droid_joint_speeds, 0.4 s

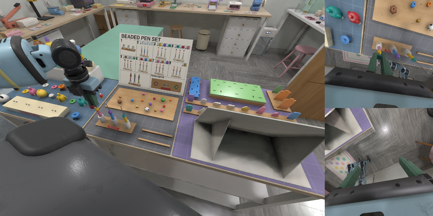R joints 25 116 19 103 120 -99 20, 389 -467 352, 0 0 -100, 0 -100 0, 110. L joints 102 93 -77 119 90 -89 42, 365 477 129, -1 0 -100, 27 -96 0, 12. Torso joints 401. Base. Head 30 48. Camera 184 39 514, 58 33 -74, 50 -87 0

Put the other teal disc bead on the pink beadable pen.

[0.00, 0.00, 0.00, 0.00, 0.00, 0.00, 0.00, 0.00, -0.07, -0.01, -0.05, -0.01, -0.06, 0.11, 0.00, 0.91, 0.000, 0.000, 0.000, 0.000, 0.00, 0.00]
